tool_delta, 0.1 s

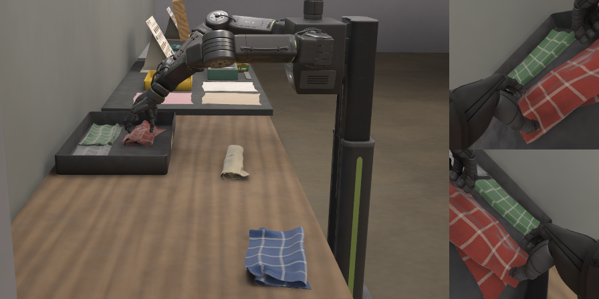R -280 519 2234, 0 100 0, -100 0 -3, 51, tips 13 8 105, 18 72 105, 3 71 106, -11 70 102, -23 71 92. L -276 519 2066, 0 100 0, 100 0 3, 59, tips 13 -4 104, 18 -76 106, 3 -75 105, -10 -73 102, -23 -75 92. Base. Camera 570, 0 27 96, 100 -1 0

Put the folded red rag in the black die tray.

R499491501502500500494t500503500i500496500m500497500r500497500l499498500 L499508501498500500493t500495500i500504500m500505500r500503500l500503500 B500500500
